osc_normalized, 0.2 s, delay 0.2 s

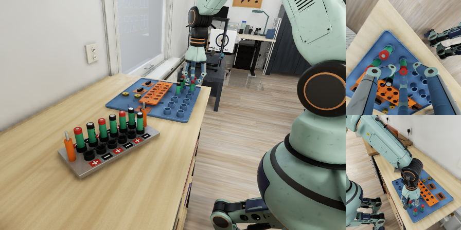R 359 -303 69, -1 0 -100, -35 94 1, 18, tips 0 -17 147, 15 8 147, -14 8 147. Base. Camera 168 508 353, 28 -83 -49, -93 -35 6

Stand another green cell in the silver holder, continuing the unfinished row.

[0.001, 0.000, 0.066, 0.000, 0.000, 0.000, 1.00, 0.000, 0.015, -0.017, -0.033, -0.023, -0.029, 0.037, -0.022, -0.028, 0.000, 0.000, 0.000]
